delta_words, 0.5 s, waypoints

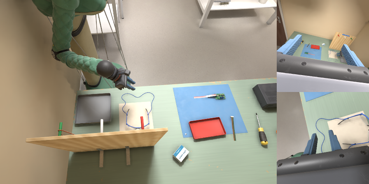R -27 824 498, 65 76 0, 0 -1 -100, 32. L 378 121 1099, 6 21 -98, -100 -4 -7, 110. Camera 996, 1 88 48, 100 -1 0

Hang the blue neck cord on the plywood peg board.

R right 15 down 89 away 16 tipleft 2 L right 1
